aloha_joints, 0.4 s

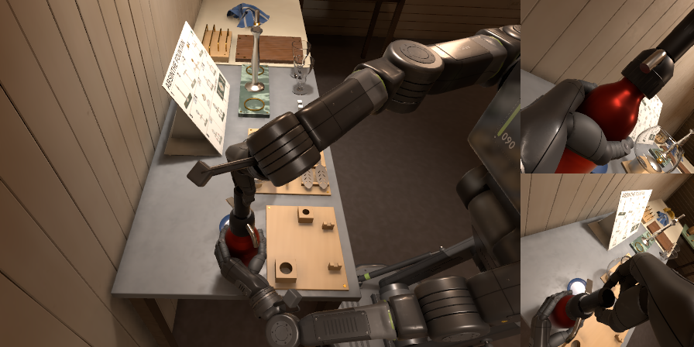R joints 96 -22 -93 23 62 -107 109, 584 21 296, 0 0 -100, 33 -94 0, 14, tips 14 26 124, 15 65 125, 7 45 63, -10 42 56, -22 42 51. L joints 36 -2 1 36 106 -62 -36, 582 0 114, -9 -100 -1, -97 9 -22, 53, tips 31 -12 122, 22 -85 124, 4 -75 128, -12 -78 122, -27 -90 109. Torso joints 370. Base. Camera 590 401 762, -7 -67 -74, -100 5 4
[0.636, -0.044, 0.026, 0.623, 1.842, -1.087, -0.620, 0.56, 0.031, -0.012, 0.122, 0.022, -0.085, 0.124, 0.004, -0.075, 0.128, -0.012, -0.078, 0.122, -0.027, -0.090, 0.109, 1.677, -0.380, -1.624, 0.395, 1.084, -1.876, 1.898, 0.15, 0.014, 0.026, 0.124, 0.015, 0.065, 0.125, 0.007, 0.045, 0.063, -0.010, 0.042, 0.056, -0.022, 0.042, 0.051, 0.370, 0.000, 0.000, 0.000]

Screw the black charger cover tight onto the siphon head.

[0.636, -0.044, 0.035, 0.581, 1.846, -1.095, -0.641, 0.41, 0.021, -0.058, 0.109, 0.021, -0.060, 0.122, 0.005, -0.050, 0.120, -0.012, -0.073, 0.121, -0.027, -0.088, 0.110, 1.674, -0.420, -1.628, 0.309, 1.079, -1.869, 1.878, 0.00, 0.017, 0.032, 0.123, 0.015, 0.061, 0.124, 0.007, 0.045, 0.063, -0.010, 0.043, 0.057, -0.021, 0.041, 0.052, 0.369, 0.000, 0.000, 0.000]
